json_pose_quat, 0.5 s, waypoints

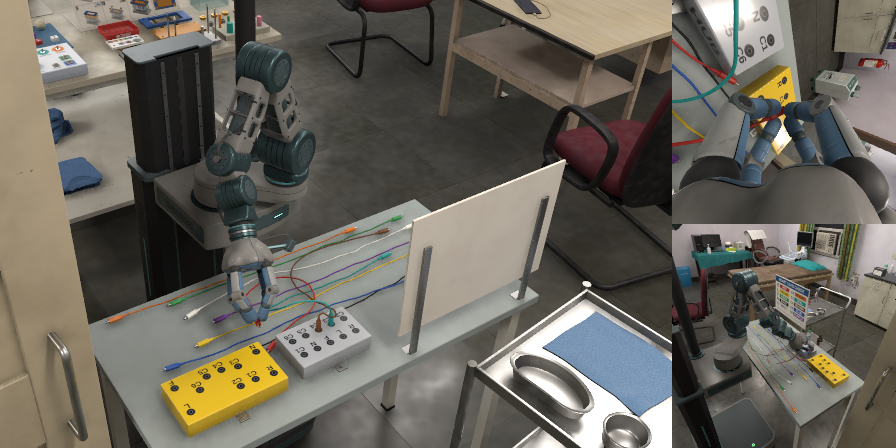R 494 -193 125, 69 -28 -67, 17 -83 53, 12, tips 0 -19 157, 13 0 156, 0 13 156, -18 0 158. Base. Camera 1520 -892 1289, -60 53 -60, 63 77 5
{"arm": {"position": [0.494, -0.193, 0.125], "rotation": [0.226, 0.896, 0.181, 0.337], "gripper": 0.012, "thumb": [0.000, -0.019, 0.157], "index": [0.013, 0.000, 0.156], "middle": [0.000, 0.013, 0.156], "ring": [-0.018, 0.000, 0.158]}, "base": [0.000, 0.000, 0.000]}

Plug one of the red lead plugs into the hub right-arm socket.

{"arm": {"position": [0.494, -0.196, 0.072], "rotation": [0.270, 0.902, 0.085, 0.326], "gripper": 0.009, "thumb": [0.000, -0.015, 0.156], "index": [0.012, 0.000, 0.156], "middle": [0.000, 0.012, 0.155], "ring": [-0.013, 0.000, 0.156]}}
